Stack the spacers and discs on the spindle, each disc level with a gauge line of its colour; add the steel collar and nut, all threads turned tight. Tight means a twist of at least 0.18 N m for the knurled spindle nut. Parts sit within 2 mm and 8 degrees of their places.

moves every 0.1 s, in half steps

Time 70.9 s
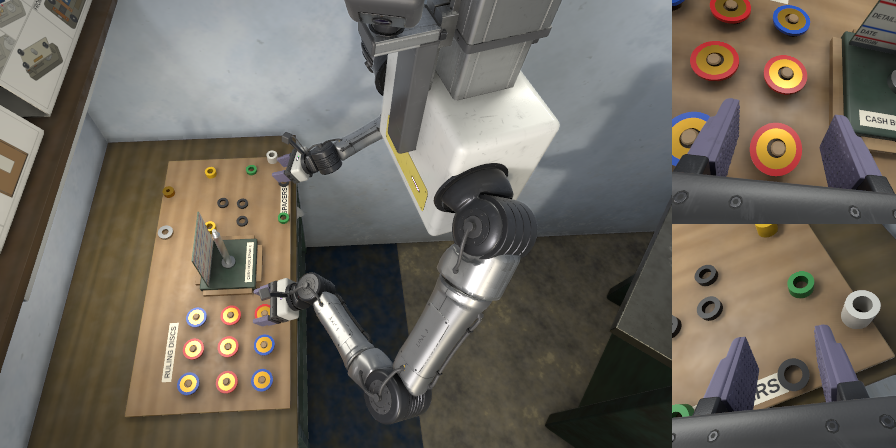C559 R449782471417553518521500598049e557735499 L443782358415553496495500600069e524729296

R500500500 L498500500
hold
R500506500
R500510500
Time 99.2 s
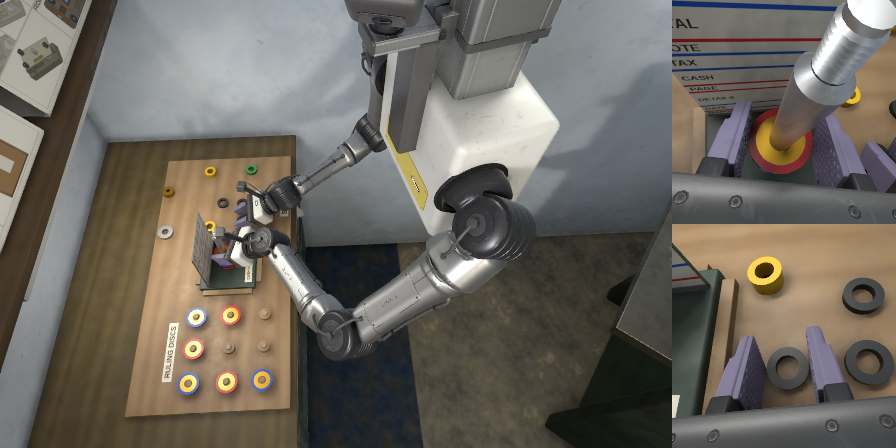C559 R420793433416553488486500599034e525749481 L415773397417553518521500598051e501729325

L500500500
L500500500
R500500502500500500494
L502500500
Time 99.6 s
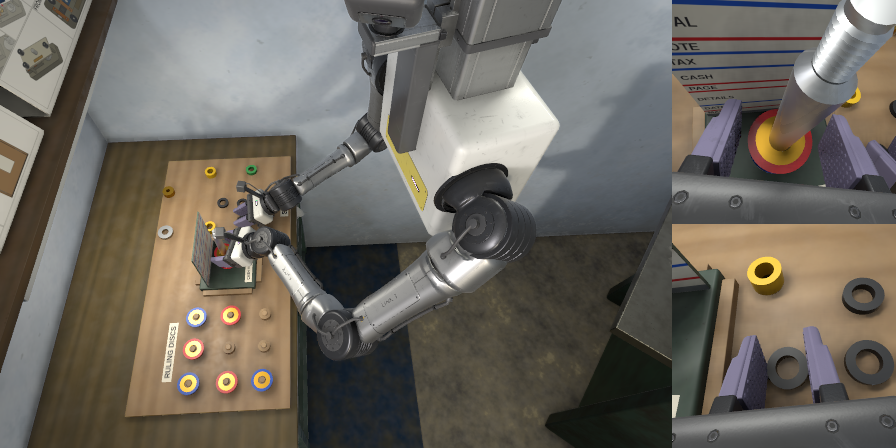C559 R419793433416553488486500599033e525749481 L415774397417553518521500598065e501729325

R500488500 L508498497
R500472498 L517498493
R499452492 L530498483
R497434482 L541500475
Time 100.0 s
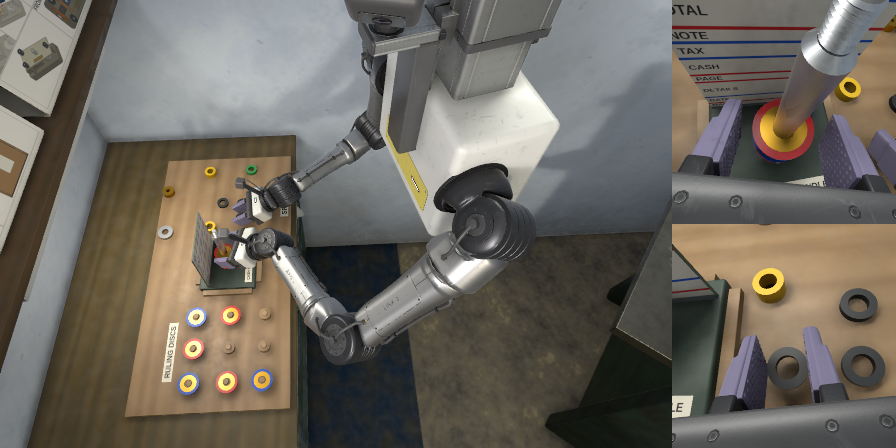C559 R419789433416553488486500599033e524748484 L418773396417553518521500598065e503729322

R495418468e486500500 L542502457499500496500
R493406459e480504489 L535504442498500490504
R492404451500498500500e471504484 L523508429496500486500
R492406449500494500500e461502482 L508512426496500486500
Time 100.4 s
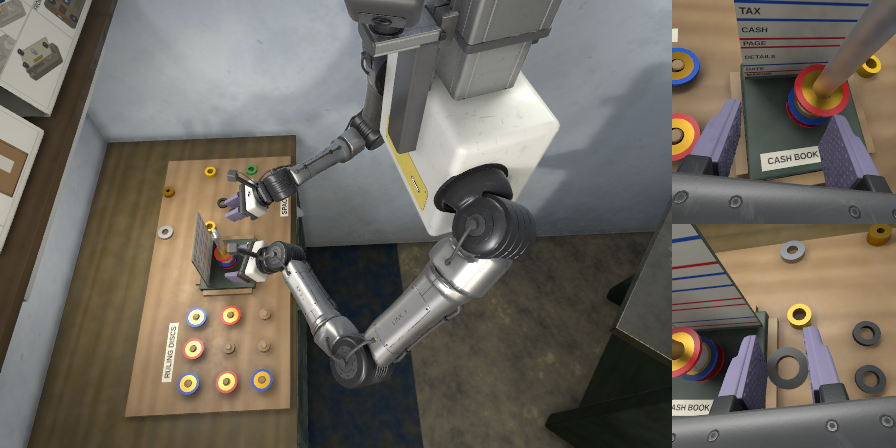C559 R418768424416553488485500599033e520748483 L427774384420558517521500598069e508728310

R491406445500490500500e452500481 L497516428498500486500
R490410439500486500500e446500478 L488518427498500488500
R489416433500484500500e440500469 L478520429
R490422427500484500500e439498459 L475524433
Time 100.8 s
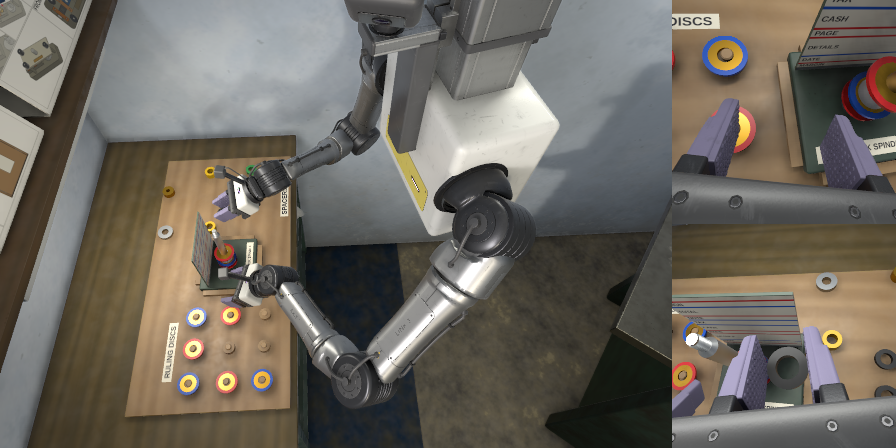C559 R416749412418553480476500597033e509748477 L424778368425564516521500598069e508723301

R490440427500488500500e448498452 L475526445
R489460433500490500500e460498450 L479526457
R492486449 L486522474
R497500466 L492518489
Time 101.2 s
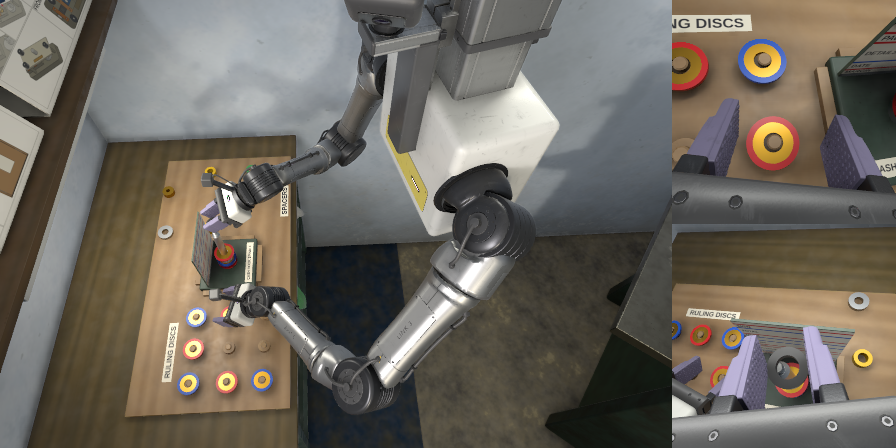C559 R414740398419553474469500595033e500748467 L420783358425564516521500598069e509722299

R499504484 L498512498
hold
hold
hold
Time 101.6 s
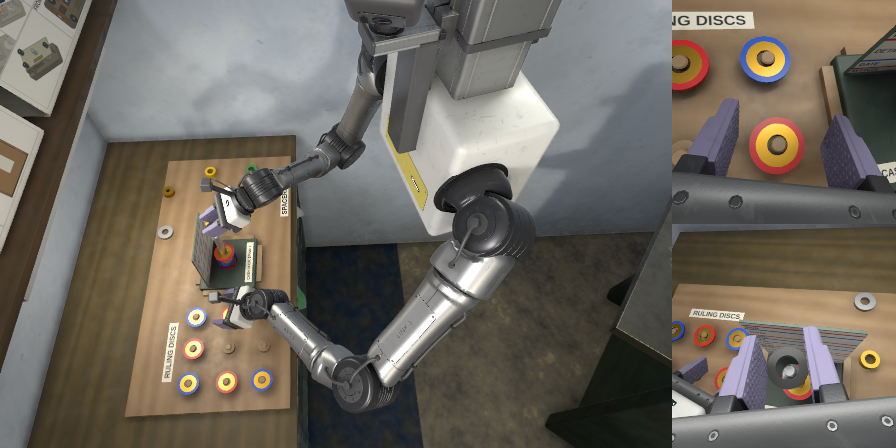C559 R414740395419553474469500595033e499748466 L419785358425564516521500598069e508722299

R500512500 L500502500
R500524500 L500506500
R500532500 L500510500
R500534500 L500512500
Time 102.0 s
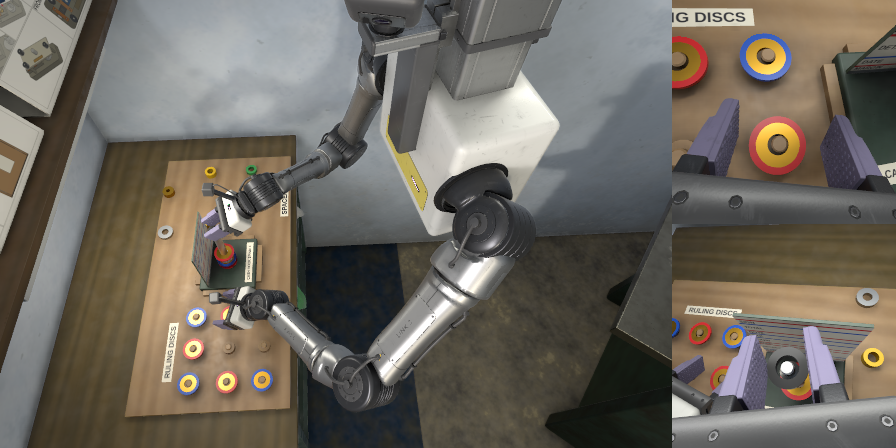C559 R414746395419553474469500595033e501748466 L419786358425564516521500598069e509723300

R500538500 L498514500
R502546500 L500516500
R502568502e525506502 L500516500
R500598500e528508500 L502516500
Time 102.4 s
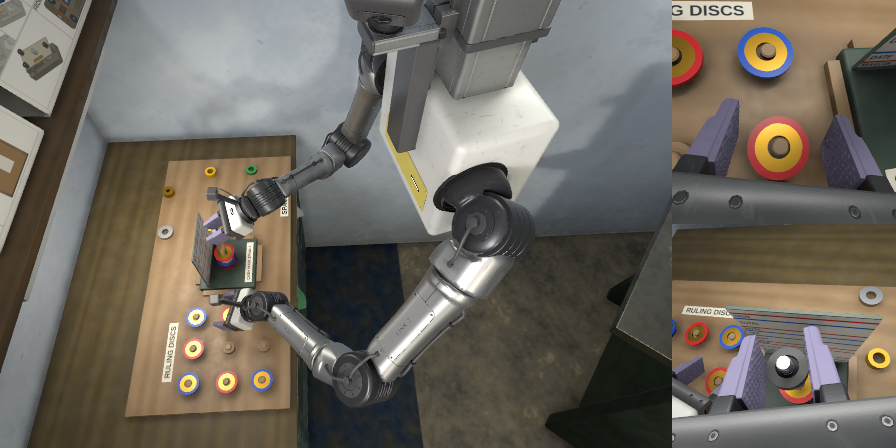C559 R414749395418550473469500595034e504749467 L419789358425564516521500598069e509724302

R500622500e524508500 L504512499
R500576500e516504497 L504508499500500500479
R500552500e514502496
R500534500500500500513
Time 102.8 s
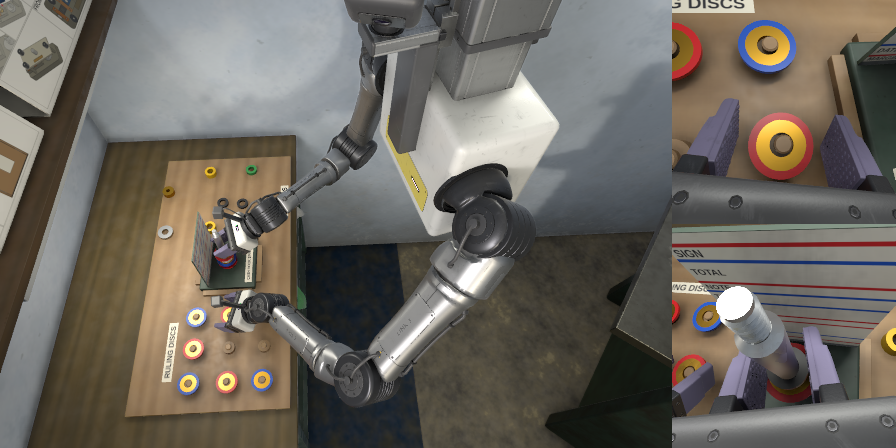C559 R414770395419553474469500595033e508750467 L419791358425564516521500598066e509725302

R500518500
hold
hold
L500500500500500500492
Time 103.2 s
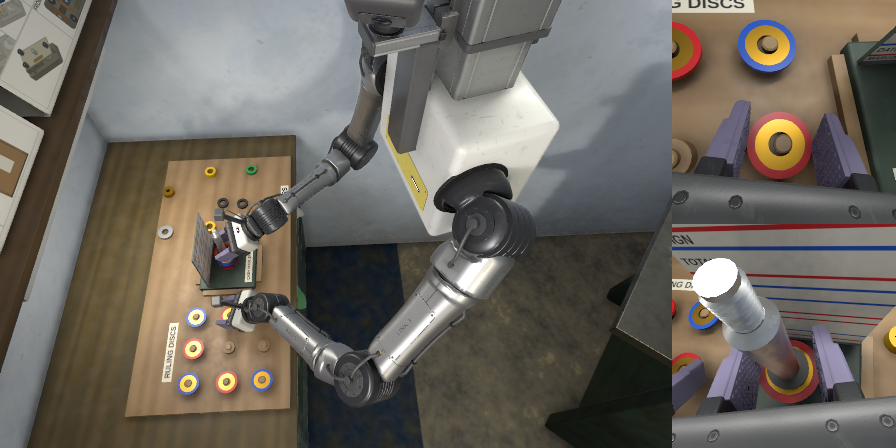C559 R414772395419553474469500595046e508750466 L419791358425564516521500598053e509725302

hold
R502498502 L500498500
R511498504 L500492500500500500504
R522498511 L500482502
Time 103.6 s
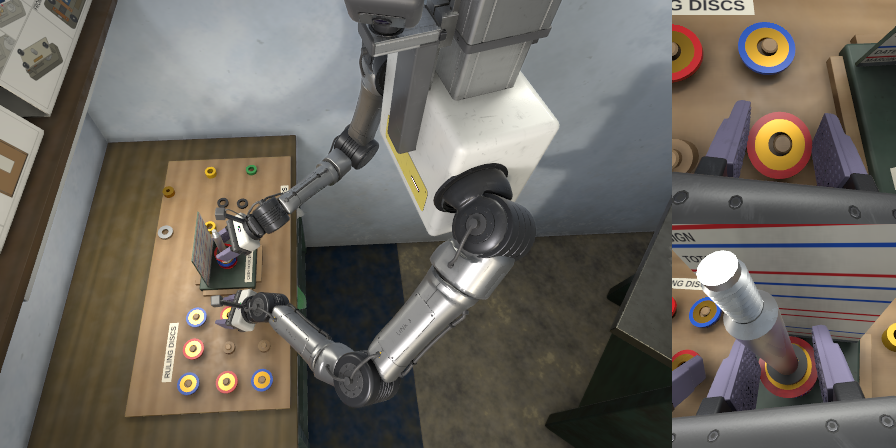C559 R416771396419553474469500595046e509750467 L419790358425564516521500598053e509725302

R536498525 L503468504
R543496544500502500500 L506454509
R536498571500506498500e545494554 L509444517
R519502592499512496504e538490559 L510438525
